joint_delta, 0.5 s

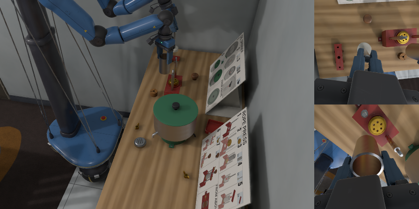R joints -20 30 79 0 -108 -35, 588 -39 237, 0 0 -100, 82 -57 0, 58. L joints -6 19 106 3 -101 -7, 609 148 303, 38 -10 -92, -25 -97 0, 13. Torso joints 830. Base. Camera 775 -1198 1083, -14 69 -71, 98 19 0

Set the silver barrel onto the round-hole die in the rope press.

R514584308500610486490 L499498505500498500487 B500500500
